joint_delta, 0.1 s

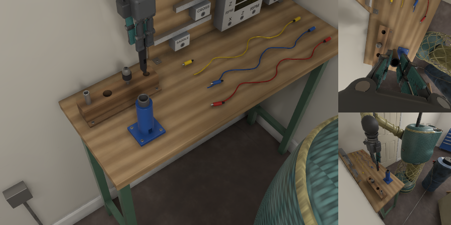R joints 117 5 84 90 117 87 -25, 633 236 292, 0 -1 -100, -96 -29 0, 22. Torso joints 591. Camera -87 403 920, 58 -20 -79, -32 -95 0

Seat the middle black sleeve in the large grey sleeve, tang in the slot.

R512491518536514497547478
